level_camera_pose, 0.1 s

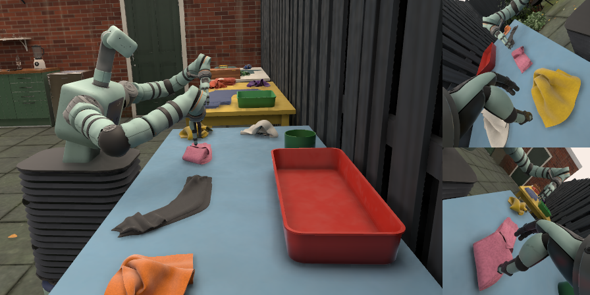R -105 337 1261, 1 99 14, 2 -14 99, 65, tips 13 1 105, 18 78 105, 3 78 105. L -89 273 1688, 0 100 0, -16 0 99, 50, tips 13 -8 105, 18 -71 105, 3 -71 105. Base. Camera 425, -1 29 96, 100 4 0
R474584565501599514502486599065t500500500i500500500m500500500 L478568672500600500484500599050t500500500i500500500m500500500 B500500500

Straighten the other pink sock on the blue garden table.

R474585565501599515504485599065t500499500
